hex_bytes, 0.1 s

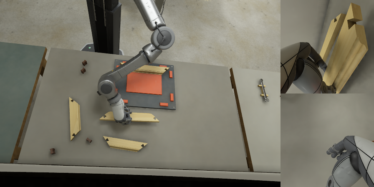R -508 398 481, 54 -17 -82, -84 -2 -55, 104, tips 9 -10 133, 25 112 135, 7 113 135, -11 113 131. L 67 894 246, 65 76 6, 1 -9 100, 20, tips 14 -25 134, 16 -74 135, 7 -48 68, -11 -45 61. Base. Camera 955, 13 91 39, 99 -14 0

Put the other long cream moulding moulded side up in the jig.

80080080080080080000080080080080080080080080080080080080079787F7F8800800800F4E800800800800800800800800800800800800800800800
